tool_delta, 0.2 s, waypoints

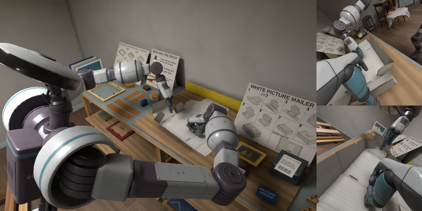R 142 930 1018, -3 100 4, -63 -5 78, 0, tips 25 42 131, 28 69 128, 9 54 88. L -30 833 1200, -9 99 12, -62 -15 77, 73, tips 23 8 153, 21 -118 154, 9 -54 93. Base. Camera 938, -5 57 82, 100 9 0

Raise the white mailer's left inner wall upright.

R500501503499500500522t499485502i497517507m500500504 L500500502500500500498t498498500i500500500m500500500 B500500500
